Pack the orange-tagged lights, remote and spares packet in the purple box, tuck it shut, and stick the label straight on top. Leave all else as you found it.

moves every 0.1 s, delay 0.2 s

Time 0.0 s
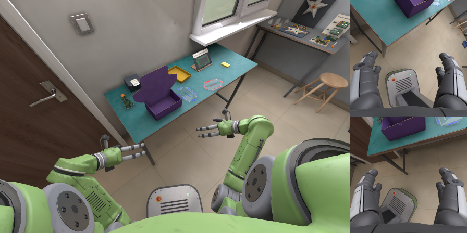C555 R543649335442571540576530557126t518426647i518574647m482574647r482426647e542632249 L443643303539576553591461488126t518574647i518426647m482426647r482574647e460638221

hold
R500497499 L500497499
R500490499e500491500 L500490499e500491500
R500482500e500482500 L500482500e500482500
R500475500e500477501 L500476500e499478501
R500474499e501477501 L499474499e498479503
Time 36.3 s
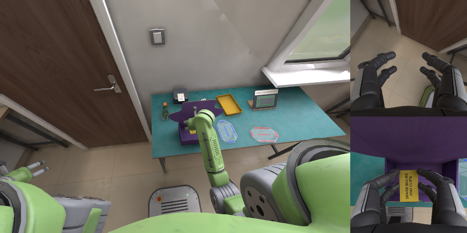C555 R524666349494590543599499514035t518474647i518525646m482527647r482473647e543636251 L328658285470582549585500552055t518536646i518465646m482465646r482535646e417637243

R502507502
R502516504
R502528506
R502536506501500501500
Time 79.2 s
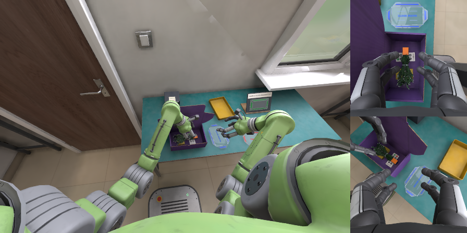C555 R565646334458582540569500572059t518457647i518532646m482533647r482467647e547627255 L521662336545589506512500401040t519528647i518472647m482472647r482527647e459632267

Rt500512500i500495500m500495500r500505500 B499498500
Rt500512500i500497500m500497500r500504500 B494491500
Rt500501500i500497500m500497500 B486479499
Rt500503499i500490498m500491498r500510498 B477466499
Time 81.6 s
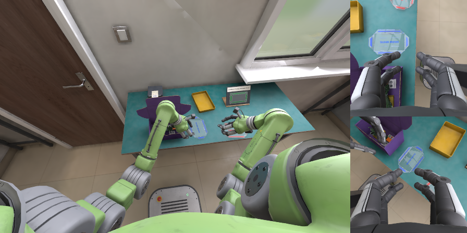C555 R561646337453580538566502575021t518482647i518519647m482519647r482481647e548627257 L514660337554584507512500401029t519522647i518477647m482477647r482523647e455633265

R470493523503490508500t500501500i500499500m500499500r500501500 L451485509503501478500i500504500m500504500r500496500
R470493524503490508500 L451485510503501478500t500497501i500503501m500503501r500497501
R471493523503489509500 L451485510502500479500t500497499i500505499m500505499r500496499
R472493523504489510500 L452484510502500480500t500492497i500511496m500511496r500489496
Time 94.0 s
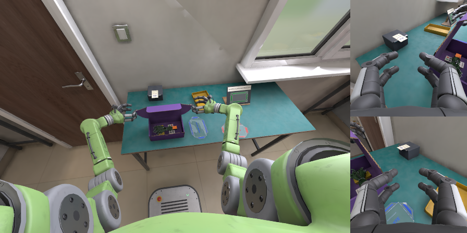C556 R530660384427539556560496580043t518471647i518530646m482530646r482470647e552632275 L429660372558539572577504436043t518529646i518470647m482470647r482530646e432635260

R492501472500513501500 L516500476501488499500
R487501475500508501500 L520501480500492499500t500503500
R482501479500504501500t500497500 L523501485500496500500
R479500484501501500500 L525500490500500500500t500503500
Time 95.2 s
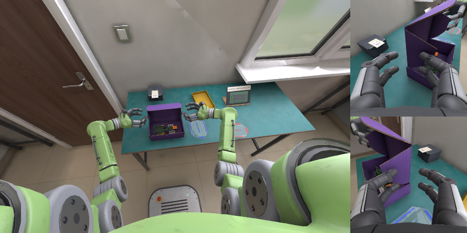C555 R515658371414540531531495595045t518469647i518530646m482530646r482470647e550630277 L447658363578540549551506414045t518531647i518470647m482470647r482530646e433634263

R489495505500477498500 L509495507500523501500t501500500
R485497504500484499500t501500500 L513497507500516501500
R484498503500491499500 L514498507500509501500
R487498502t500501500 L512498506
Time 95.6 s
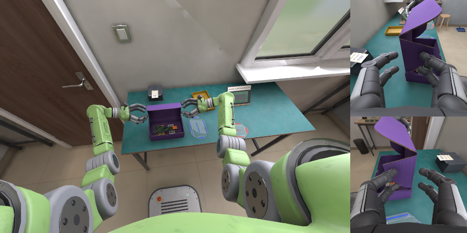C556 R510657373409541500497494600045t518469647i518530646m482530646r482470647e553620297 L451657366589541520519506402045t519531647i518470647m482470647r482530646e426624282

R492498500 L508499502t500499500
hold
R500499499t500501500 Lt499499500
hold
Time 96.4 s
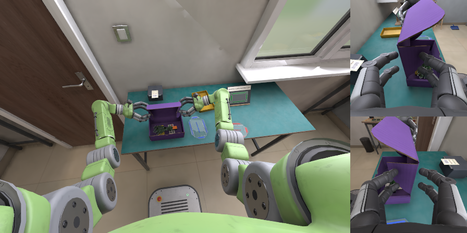C555 R507657374409542497494495600039t518473647i518528646m482528646r482473647e552619300 L455657368589542517516506402038t518526647i518473647m482472647r482527647e426623285

R500499496501498500500t500506497i500491497m500491497r500509497 L501500496501501501500t500495498i500509497m500508498r500492498
R500500492506497501500r500506497 L502501492507502502500t500498499i500504499m500503499r500496499
R500502488513497501500t500507498i500492498m500494498r500506498 L503502488513504502500t500496499i500506499m500504499r500496499
R501503485518498502500m500496499r500504499 L503503485517503502500t500496499i500505499m500503499r500497499
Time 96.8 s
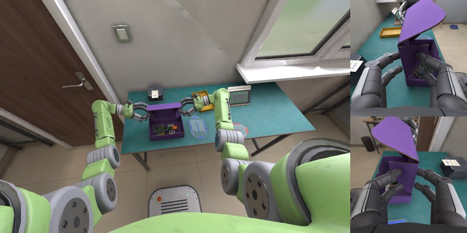C556 R507657372409542496491490599023t518480645i518520645m482517644r482483644e552619299 L455657366589542517514510402027t518522646i518479646m482481645r482519645e427624283

R502504483520499502500i500494499m500496499r500504499 L502504484520501503500t500495499i500505499m500504499r500496499
R502506483521499503500t500505499i500492498m500494499r500505499 L502506484521500503500t500495499i500506498m500504499r500496499
R501508484521500503500t500506499i500491498m500493499r500506499 L503507484521500502500i500507498m500505499r500496499
R501510485521500503500i500491498r500505499 L503509485521500502500t500496499i500508498m500505499r500496499
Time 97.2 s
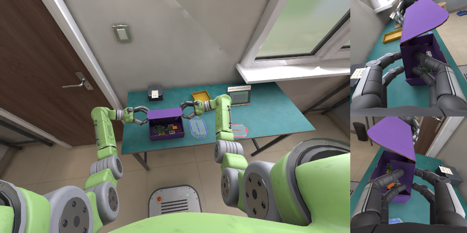C555 R507659367408539506490462592017t518484645i518517645m482513643r482488643e551627287 L456659361588540526511538408021t518518645i518481646m482484645r482516644e430631273

R502511486521500503500t500506499i500492498m500495499r500504499 L502510487521500503500t500496498i500508497m500505498r500495498
R501512487521500503500t500504500i500495499m500497500r500501500 L502511488521500503500t500495499r500496499
R501513488520500503500t500502500i500498500m500500501r500498501 L502512488520501502500t500493498i500508498m500506498r500495499
R501512490517500502500t500500501i500501501m500502502r500495503 L501511490517501502500m500505499
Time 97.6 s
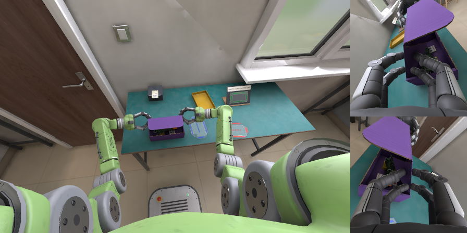C555 R508663362407532517492435576009t518487645i518512644m482509643r482493642e549633276 L456663356587533538509565424014t518516645i518486644m482487643r482511643e434636262

R500510493513500502500t500499500i500502501m500503501r500494502 L501509493514500502500t500494498m500506499r500496499
R499505496508500501500t500498501i500503501m500503501r500495502 L501505496508500501500t500496499i500505499m500504500r500499500
Rm500503501r500496501 L500502498t500498500i500502500m500501501r500502502
Rm500503501 L500501499t500500501i500499501m500499501r500505502
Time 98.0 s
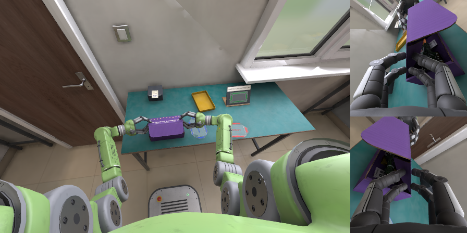C555 R508666359406526523493421561012t518486646i518514645m482512644r482488645e548636271 L457666353586526543507579439008t518513644i518488644m482490643r482507642e436638257

Rt500499500m500503501r500498501 Lt500501501i500498501m500497501r500506502
Ri500501500m500503501r500498501 Lt500502501i500498501m500497501r500505502
Lm500497501r500504502
Lt500502501i500499500r500503501
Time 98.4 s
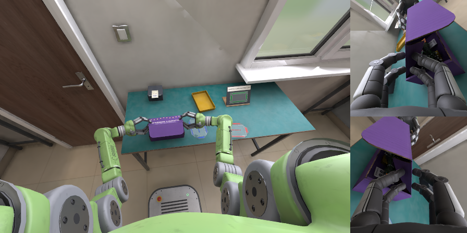C555 R508666359406526523493421561015t518485646i518515646m482515645r482485646e549636271 L456666353586526543507579439013t518514645i518485646m482487645r482512645e436638257

Ri500501500 Lt500502501m500498501r500503501
hold
Rm500501500
Rr500499500 Li500500501m500499500r500501500
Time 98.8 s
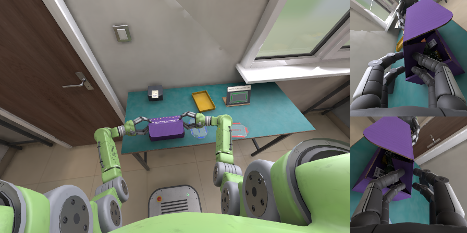C555 R508666359406526523493421561016t518485646i518517646m482516646r482484646e549636271 L456667353586526543507579439017t518516646i518483646m482484646r482516646e436638257

Li500500501
R500499500500498498500t500498500i500502500m500502500r500498500 L501498499500502503500i500501500
R500497500501494493500t500493501i500506501m500506501r500493501 L500497500499505507500i500501499
R500496501502491489500t500489501i500509501m500510501r500490501 L499496501499508511500t500501500i500500499r500501500
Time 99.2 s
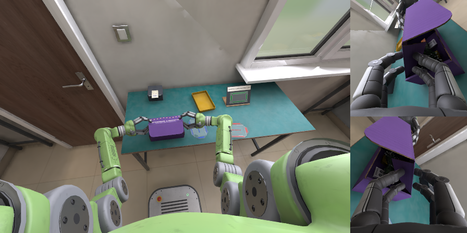C555 R508666359406527522492421561017t518484646i518518646m482517646r482483646e549636271 L457666353586527542505579438018t518516646i518482647m482483646r482517646e436638258

R499495501502489486500t500489500i500509500m500510500r500490500 L498495501499510513500t500502500i500499499m500498500r500502500
R500496500502488485500t500492500i500506500 L499496500498512515500t500503500i500498499m500497500r500503500
R500496500503488485500t500495500m500503500 L499497500498512516500t500505500i500497499m500496500r500504500
R500498500503488484500t500497500 L499497499499512516500t500512500i500491500m500490501r500509501
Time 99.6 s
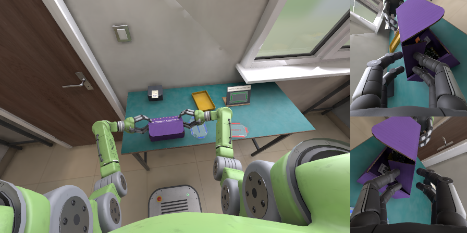C555 R508665359411544509468424556039t518472646i518527646m482527646r482473647e549633278 L456666353585544529482576438022t518518646i518480646m482482646r482518646e434635264

R501498500503488484500 L499497499499512516500t500512500i500490500m500492501
R501498500503488484500t501500500 L500498500499512516500t500510499i500491500r500507500
R501497500503488485500t500499500 L499497501499512516500t500501500i500494500m500497500
R501497501503488485500t500503499i500494499m500495499r500505499 L498497501499512516500i500500501
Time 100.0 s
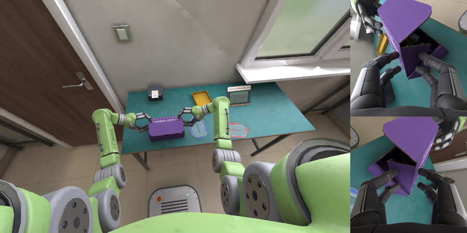C555 R509665359423563496442432545043t519469646i518528647m482528647r482472646e548629285 L455665353576563514454568443045t518531646i518470646m482474647r482526647e433632271

R501497501503488484500t500506499i500490498m500491498r500509498 L499497501499512516500t500497500i500503500
R501498500503490487500t500506499 L499497499499510513500t500498500i500504500
R502499499502494491500t500500501i500502500m500504501r500496501 L498497499499507509500i500503500
R503499499501496495500i500505501 L498499498500504505500
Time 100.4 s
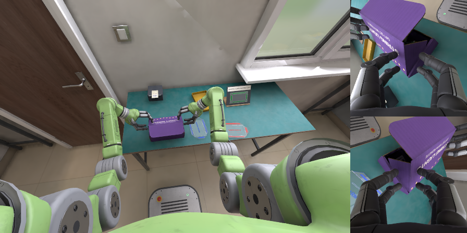C555 R510665359439578488423445531033t519474646i518523646m482521645r482479645e545624290 L454665353562579502432555452042t518529646i518470646m482472646r482528646e435628277

R503500499500498497500i500507501 L499500498
L499500498500500501500
R500500498i500502500
Ri500499500 Li500501500
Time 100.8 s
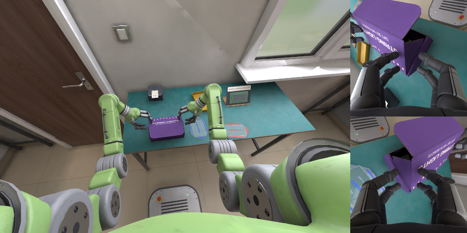C555 R511665359444582486419449528041t519472647i518529647m482527647r482472647e544623291 L453665353558582500427551454041t518528646i518471647m482472646r482528646e435627278

hold
R500499499t500499500i500499500m500501500r500499500
R500493503498503500500t500493500i500505500m500507500r500493500 Li500502499
R499486508494508500500t500488500i500513500m500512500r500488500
R493477513490513499500t500484500i500517500m500517500r500483500
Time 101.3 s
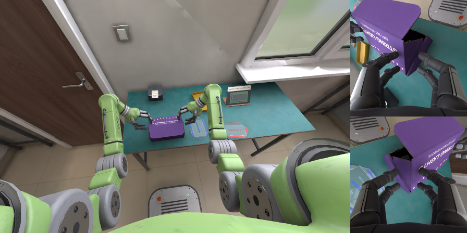C555 R511664360444581486419449530044t519470647i518530647m482529647r482471647e544623292 L453665352558582500427551454041t518528646i518471647m482472646r482528646e435627278

R484470516487517499500t500485500i500516500m500516500r500484500 Li500502500
R475466517485520499500 Li500503500
R469466515485521499500e490480518
R468473504485521499500e489490508
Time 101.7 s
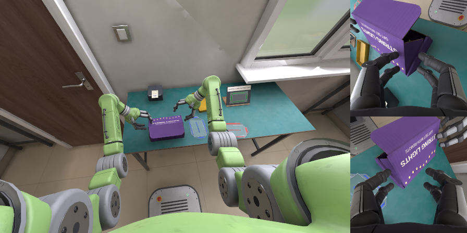C555 R504653367441579485429458557079t519453647i518548647m482547647r482453647e542614299 L453665352558582500427551454040t518528646i518471646m482472646r482528646e435627278

R470484490485522500500
R474495475485522500500
R476503463484522500500
R477507457483522500500
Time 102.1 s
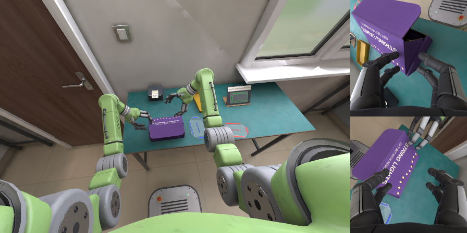C556 R492646364438577487452475584082t519451647i518549647m482549647r482451647e538613296 L453665352558582500427551454040t518528646i518472647m482472646r482528646e435627278

R477508457484521499500
R480507463486518499500 Li500502500
R484506472489514500500
R491504484493508501500
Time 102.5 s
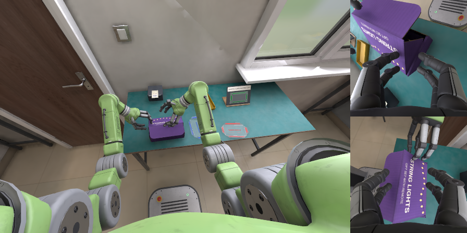C555 R481649348435575490480496598082t519451647i518549647m482549647r482451647e537620280 L453665353558582500427551454040t518528646i518472647m482472646r482528646e435627279

R497501493497503501500
hold
R501500499
Li500501500
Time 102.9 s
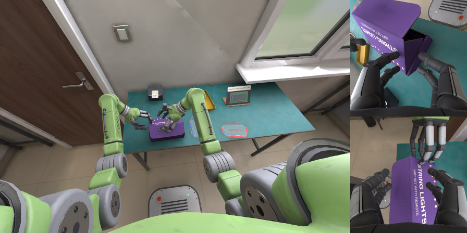C555 R479650344433574490488502599082t519451647i518549647m482549647r482451647e537621276 L453665353558582500427551454039t518528646i518473647m482472646r482528646e435627279

hold
R501501499
R501507498501500500500
R501514497502500500500
R500519497503500500500
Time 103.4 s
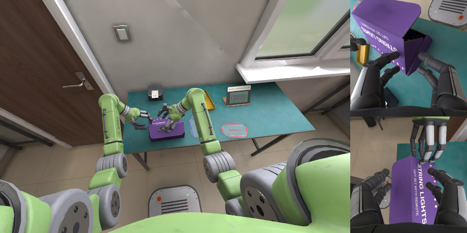C555 R479650344433574490488502599082t519451647i518549647m482549647r482451647e537621276 L453665353558582500427551454039t518528646i518472647m482472646r482528646e435627279

R500520499504500500500
R500517502506500499500
R499515506507500497500
R497513509506500495500 Li500500499
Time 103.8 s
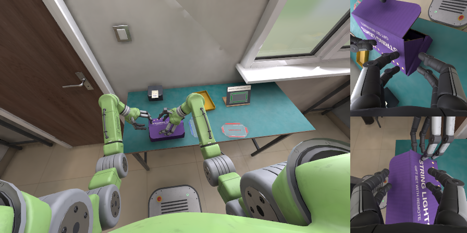C555 R479658343434574493487498599082t519451647i518549647m482549647r482451647e538625273 L453665353558582500427551454039t518528646i518473647m482472646r482528646e435627279

R497511512503500493500 Li500499500
R497509513500501493500
R497508514497501494500
R498506513496500495500r500502500
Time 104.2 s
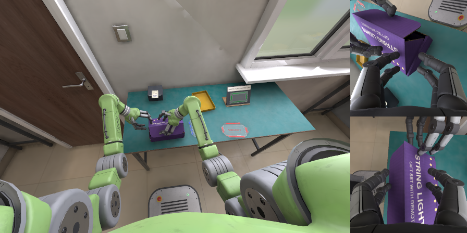C555 R478664348440580498487493599082t519451647i518549647m482549647r482450647e535625277 L453665353558582500427551454039t518528646i518473646m482472646r482528646e435627279

R498504510496500496500
hold
hold
Rr500504501
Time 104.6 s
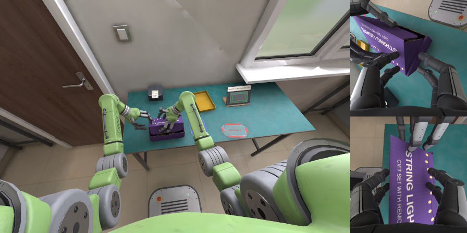C555 R477667353445583493487500599082t519451647i518549647m482549647r482449646e533622283 L453665353558582500427551454040t518528646i518472647m482472646r482528646e435627278

hold
hold
R501503498505499500500r500504500 L496490505500499500500t500497500i500504500m500504500r500497500
R502506497509499501500 L491481510501497500500t500496500i500505500m500505500r500496500
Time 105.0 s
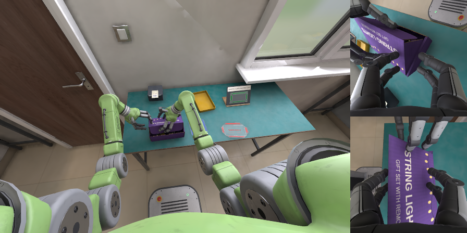C555 R477667353445583493487499599082t519451647i518549647m482550647r482450647e533622283 L453665353558582500427551454040t518528646i518472647m482472646r482528646e435627279

R502507493508499501500r500504500 L488481515505490500500t500496500i500505500r500496500
R502506491m500499500 L488489518508483499500t500496500i500504500m500504500r500496500
R502505490494500499500 L491497520511478498500t500499500m500502500r500499500
R502505492485500498500m500495500 L492501522514475499500t500496499i500507498m500507498r500493498
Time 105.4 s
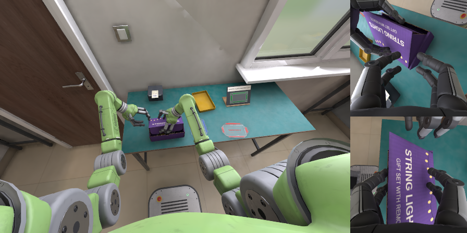C555 R478669351445583501486490598082t519451647i518549647m482552647r482451647e535626277 L449659358557581509432553449031t518524646i518477647m482477646r482525646e433626279

R502506494482500497500m500491501 L492504522515474499500t500501500i500501500m500500501r500500501
R502505496484500497500m500488501 L492504522515473499500t500497499i500505498m500504499r500496499
R502498497490500498500m500485501 L493504522515473499500t500500501i500498501m500498501r500500501
R501485498m500488501r500499500 L493504522516474499500t500498500i500503499m500503499r500497499
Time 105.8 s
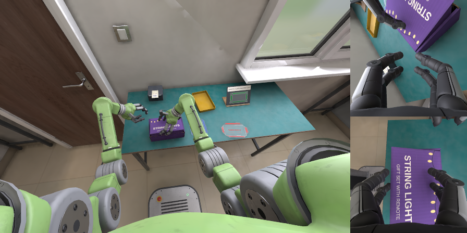C555 R478670349447584486486507599082t519451647i518549647m482556646r482452647e533622285 L446660369550575543454565440025t518522646i518481646m482480646r482521646e436634268

R500471498m500496500r500498500 L493504521516474499500t500495499i500507498m500508498r500492498
R500464498m500503500e499489505 L494504521515473499500t500500501i500498501m500498501r500501501
R500474499m500505500r500498500e499493505 L494504522515473499500t500502501e507507489
R500489500 L494505522515474499500e509505491
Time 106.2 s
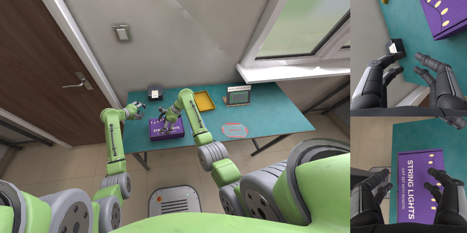C555 R478662348448583482486513598082t519451647i518549647m482544647r482452647e532617286 L442661380529562573479579442017t518518646i518485645m482484645r482517645e441638259

R500497500 L495504520513477499500e507502496
L498504515511482499500r500501500e506502501
L500500508507490500500e503501502
hold
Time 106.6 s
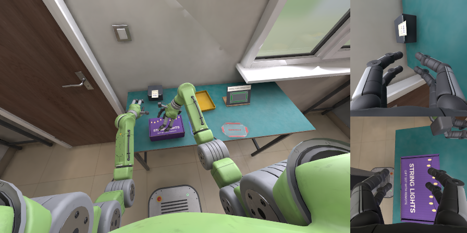C555 R478657348448583481486513598082t519451647i518549647m482548647r482451647e532616287 L438663389501546589499589454025t518521647i518480647m482479647r482521647e444639257

hold
hold
B501499500
B506493501
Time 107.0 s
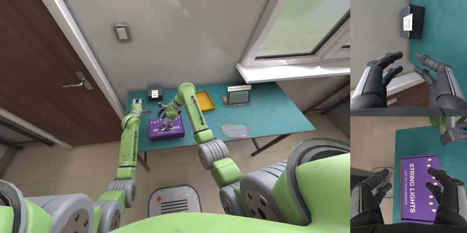C555 R478657348448583481486514598082t519451647i518549647m482548647r482451647e532616287 L438662391496542591502591458026t518521647i518480647m482479647r482521647e444639257

B516482504
B527471506
R505501504499500501500 B533465507
B532466507
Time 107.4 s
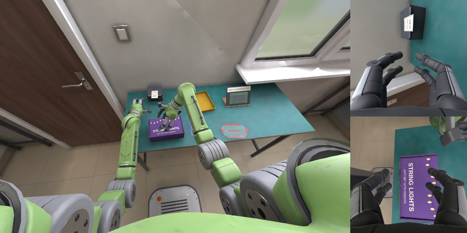C555 R479656350448584482486513598082t519451647i518549647m482548647r482451647e536616292 L439662392496542591502591458026t518521647i518480647m482479647r482521647e448639262

R502501502 B526473506
B515484503
hold
hold
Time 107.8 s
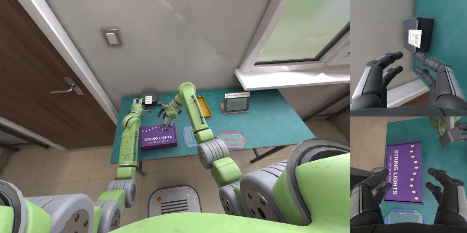C556 R477657347447582480486515598082t519451647i518549647m482548647r482451647e530616284 L437663390496543590501590457026t518521647i518480647m482479647r482521647e442639254

hold
hold
hold
hold
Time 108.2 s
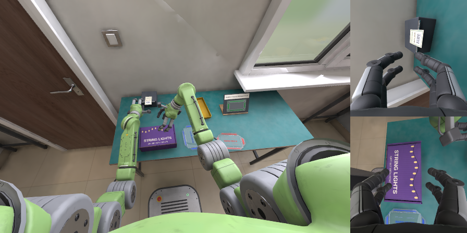C555 R479656349448583481486513598082t519451647i518549647m482548647r482451647e534616289 L439662391496542591502591458026t518521647i518480647m482479647r482521647e446639259

hold
hold
hold
hold
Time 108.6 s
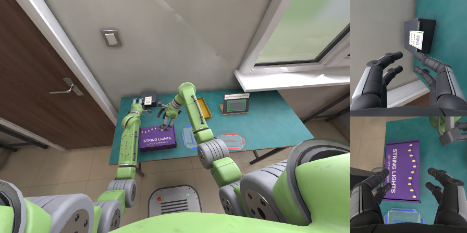C556 R478657348447583480486514598082t519451647i518549647m482548647r482451647e532616286 L438663390496543590501590457026t518521647i518480647m482479647r482521647e444639256

R503500505499507498500t500506500i500495500m500495500r500505500 L503504501
R508501512498515495500t500512500i500489500m500489500r500511500 L508510505
R512502518498524492500t500512500i500488500m500488500r500511500 L513515507
R514502521497530490500t500509500i500488500m500488500r500512500 L515518507
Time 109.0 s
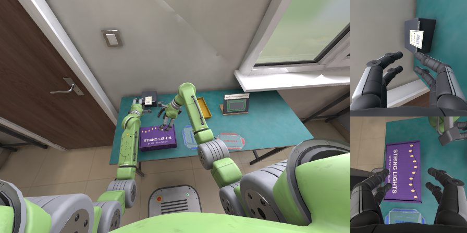C555 R479657350448584483493515599077t519454647i518547647m482546647r482453647e533616287 L439664392496542591502591458026t518521647i518480647m482479647r482521647e445639258

R514502522497532489500t500510500i500488500m500488500r500512500 L516518507
R513502523497533489500t500512500i500488500m500488500r500512500 L514518507
R513502524497533489500t500512500i500488500m500488500r500513500 L510514507
R514502524497533489500t500513500i500487500m500488500r500513500 L505511507
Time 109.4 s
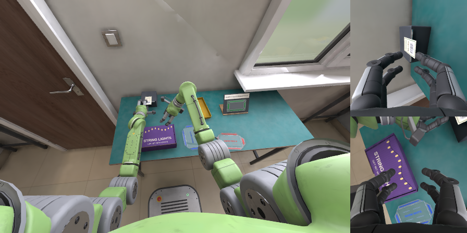C555 R485659360457591500537518591049t519468647i518533647m482532647r482468647e532615287 L445671395496542591502591458026t518521647i518480647m482479647r482521647e446639261

R513502524497533489500t500503499i500497499m500498499r500503499 L502508507
R513501524497533488500t500506498i500492498m500492498r500508498 L500505507
R513501524497533488500t500503500i500497500m500497500r500503500e488490520 L500502507e500497506
R513502523497532489500i500496501r500504501 L500499507
